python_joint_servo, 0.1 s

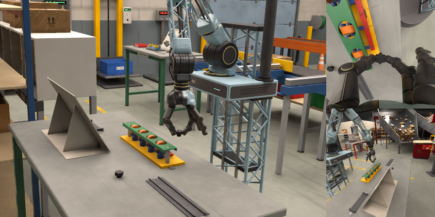R joints -6 34 36 127 -40 31 -93, 467 304 125, 0 0 -100, -97 24 0, 23, tips 0 -25 175, 30 101 174, 0 21 178, -30 100 174. Torso joints 608. Base. Camera 1297 1668 645, -47 -85 -26, -88 47 3
arm.servo_j([-0.113, 0.596, 0.624, 2.213, -0.698, 0.536, -1.619])
arm.gripper.move(0.023)
arm.move_thumb(0.000, -0.025, 0.175)
arm.move_index(0.030, 0.101, 0.174)
arm.move_middle(0.000, 0.021, 0.178)
arm.move_ring(-0.030, 0.100, 0.174)
torso.move(0.608)
base.move(0.000, 0.000, 0.000)

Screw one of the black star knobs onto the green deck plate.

arm.servo_j([-0.050, 0.685, 0.725, 2.076, -0.752, 0.661, -1.940])
arm.gripper.move(0.008)
arm.move_thumb(0.000, -0.014, 0.172)
arm.move_index(0.030, 0.099, 0.175)
arm.move_middle(0.000, 0.005, 0.171)
arm.move_ring(-0.030, 0.094, 0.177)
